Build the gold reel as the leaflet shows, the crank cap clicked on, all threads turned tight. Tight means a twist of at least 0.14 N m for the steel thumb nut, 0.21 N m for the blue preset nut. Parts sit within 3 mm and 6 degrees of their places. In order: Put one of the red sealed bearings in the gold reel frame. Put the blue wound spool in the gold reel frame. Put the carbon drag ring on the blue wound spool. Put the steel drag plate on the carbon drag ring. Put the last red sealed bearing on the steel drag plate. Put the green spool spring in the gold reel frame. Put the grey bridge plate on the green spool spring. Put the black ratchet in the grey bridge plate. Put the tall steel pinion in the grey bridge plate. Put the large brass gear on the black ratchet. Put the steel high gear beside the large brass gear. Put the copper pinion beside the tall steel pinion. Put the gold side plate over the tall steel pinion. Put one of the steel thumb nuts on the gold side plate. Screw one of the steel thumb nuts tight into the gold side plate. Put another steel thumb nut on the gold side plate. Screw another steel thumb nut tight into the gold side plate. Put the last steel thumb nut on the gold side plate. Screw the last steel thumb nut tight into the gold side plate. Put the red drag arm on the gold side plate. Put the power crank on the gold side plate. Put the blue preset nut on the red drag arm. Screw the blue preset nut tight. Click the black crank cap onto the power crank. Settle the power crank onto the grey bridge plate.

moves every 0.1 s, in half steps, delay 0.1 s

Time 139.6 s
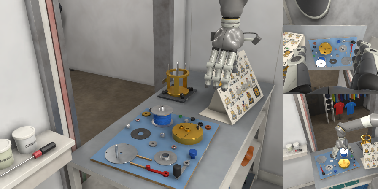C524 R575590485500600500441500419152t500408676i530590678m500590678r470590678e667487502

hold
B499500503
B497500513
B495500526
B493500538
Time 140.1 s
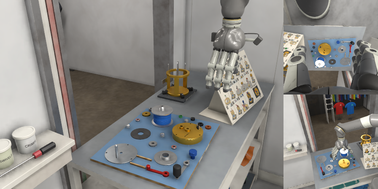C524 R576590482500600500443500418152t500408676i530590678m500590678r470590678e667487501

R501500497 B490500548
R501500497 B488499557
B487499565
B486499571
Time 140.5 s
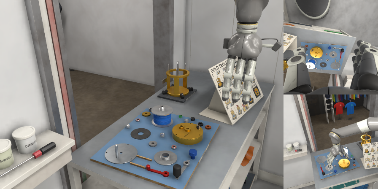C524 R582590458500600500457500410152t500408676i530590678m500590678r470590678e668487492

R500500500 B485499573
B485499575
R502498500 B485499574
B485499571
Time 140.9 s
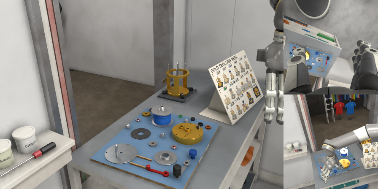C524 R597590426500600500478500402152t500408676i530590678m500590678r470590678e673487479

B486499566
B488499559
B490499551
B492499540
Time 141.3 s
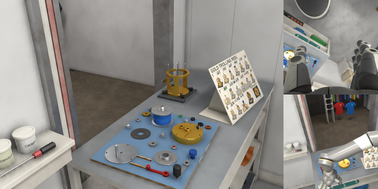C524 R616589401500600500498500400152t500408676i530590678m500590678r470590678e681487469

R498500502 B494500528
R498500504 B497500516
B501500507
B512500508
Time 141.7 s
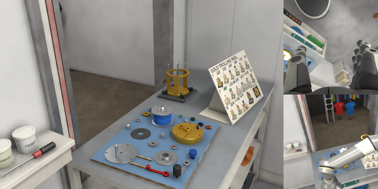C524 R625589394500600500506500400152t500408676i530590678m500590678r470590678e685487464

B526500515
B540501525
B550501531
B556501534
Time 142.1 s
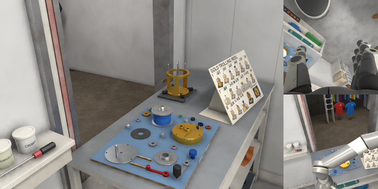C524 R616589387500600500511500401152t500408676i530590678m500590678r470590678e675487462

B556502534
B551501532
B542501525
B530500518
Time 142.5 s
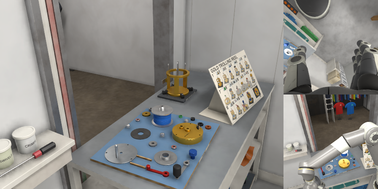C524 R602590374500600500520500402152t500408676i530590678m500590678r470590678e653487454

B515500509
B504500499
B499500487
B500500474
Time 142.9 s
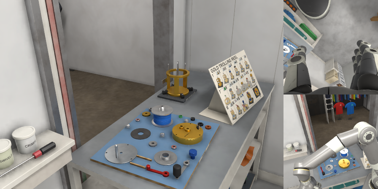C524 R599589371500600500522500403152t500408676i530590678m500590678r470590678e646487451

R495502503 B502500463
R495502503 B503500455
B502500447
R500498502 B502500439
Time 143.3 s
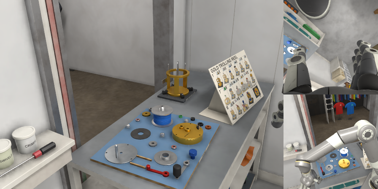C524 R586590382500600500511500401152t500408676i530590678m500590678r470590678e643487455

B503500432
B504500428
B504500425
R500500502 B504500423
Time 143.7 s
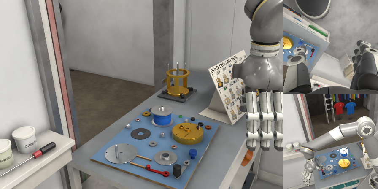C524 R567590406500600500490500401152t500408676i530590678m500590678r470590678e639487464

B503500423
B503500424
B504500427
B504500432
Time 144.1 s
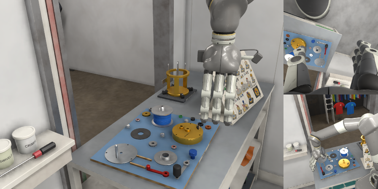C524 R554590436500600500467500406152t500408676i530590678m500590678r470590678e637487476

R500500500 B503500439
B502500446
B502500454
R501500497 B502500464
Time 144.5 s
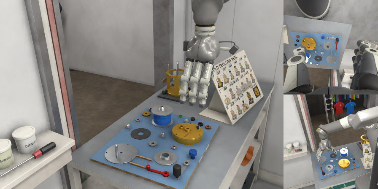C524 R548590461500600500450500413152t500408676i530590678m500590678r470590678e637487486

B501500475
B501500486
R501498497
hold
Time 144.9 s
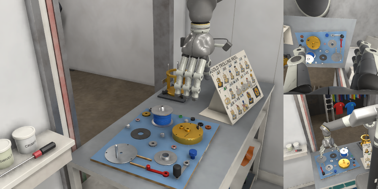C524 R547590470500600500444500417152t500408676i530590678m500590678r470590678e637487490

hold
R502500499
hold
hold
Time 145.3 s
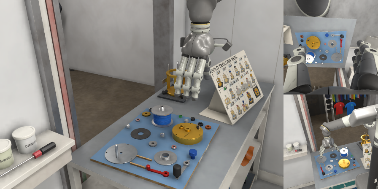C524 R547590470500600500445500417152t500408676i530590678m500590678r470590678e637487490

hold
Ri500504498r500504498
Ri500515493r500515493
Ri500524487r500524487
Ri500527483r500527483
Ri500520485r500520485
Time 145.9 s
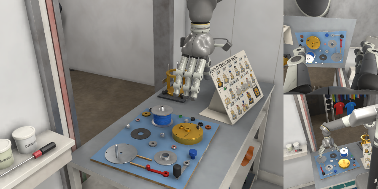C524 R547590469500600500445500417152t500408676i530604672m500590678r470604672e637487490

hold
hold
hold
R494504510500502500500t500503500m500498500
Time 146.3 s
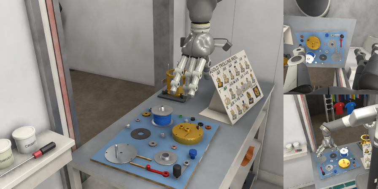C524 R547590469500600500445500417152t500407676i530624657m500590678r470624657e637487490

R487512522500504500500t500511500m500489500
R475522540501508502500t500512500m500488500
R466530560501510502500t500510499m500490499
R454540576501512502500t500508499m500490499
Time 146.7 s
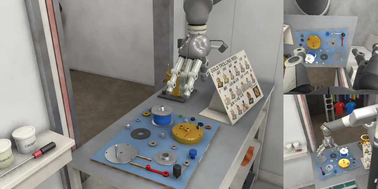C524 R544592474500600500442500419140t500417677i530624657m500580679r470624657e635488491

R447546587502516503500t500507500m500489500
R443548592502516503500t500506500m500488500
R446548593502516503500t500507500m500488500
R445550591502516503500t500507500m500488500
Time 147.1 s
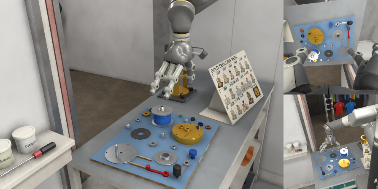C524 R532602492499600501433500425118t500426676i530624657m500567678r470624657e624494498

R443548592503516505500t500508499m500488500
R444548594505516504500t500508499m500488500
R446548593504516502500t500509500m500488496
R445548591502516503500t500509500m500488490
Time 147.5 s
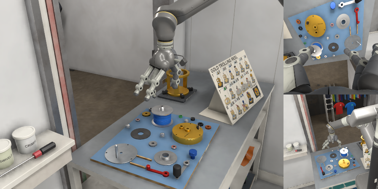C524 R519613513497600503425500434094t500434676i530624657m500552678r470624657e612504506

R445548591503516505500t500510500m500487483
R445548591505516504500t500510500m500488487
R445548591505516504500t500510500m500489493
R444554589504516502500t500511493m500497498
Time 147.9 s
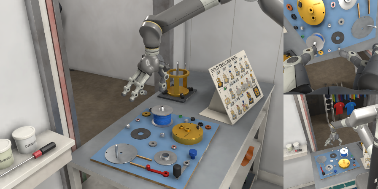C524 R507624533497600506417501444066t500445676i530624657m500534662r470624657e600518514

R448558584504516502500t500512488m500496499
R453568574503514505500t500512484m500496499
R460578561503510505500t500512488
R469586546504508502500t500509493m500498500
